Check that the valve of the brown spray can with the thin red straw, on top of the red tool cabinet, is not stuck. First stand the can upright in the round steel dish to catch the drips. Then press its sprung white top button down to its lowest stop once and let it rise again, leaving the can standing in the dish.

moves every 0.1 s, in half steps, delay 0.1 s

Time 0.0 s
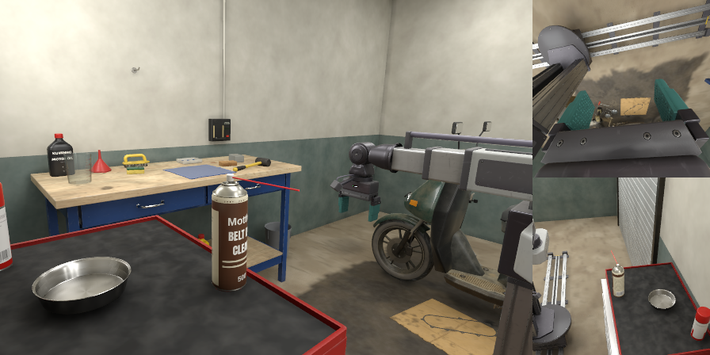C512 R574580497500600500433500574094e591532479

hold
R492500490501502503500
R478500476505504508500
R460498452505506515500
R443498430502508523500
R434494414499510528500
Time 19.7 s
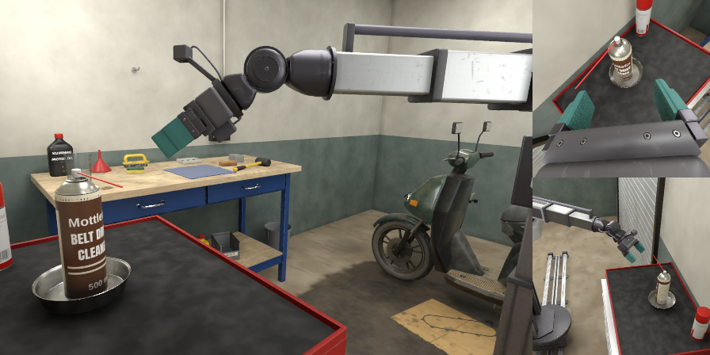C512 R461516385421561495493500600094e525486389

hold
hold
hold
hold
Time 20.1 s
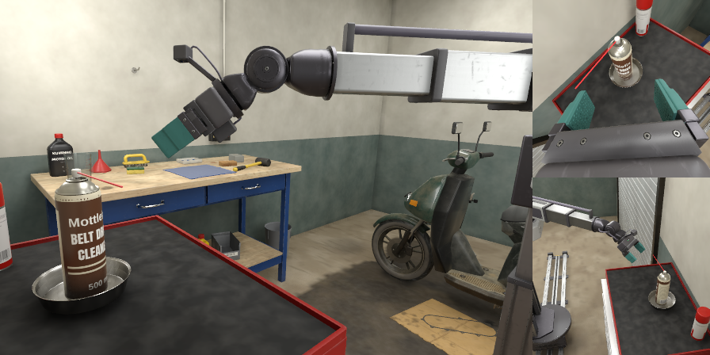C512 R461516385421561495493500600094e525486389

done
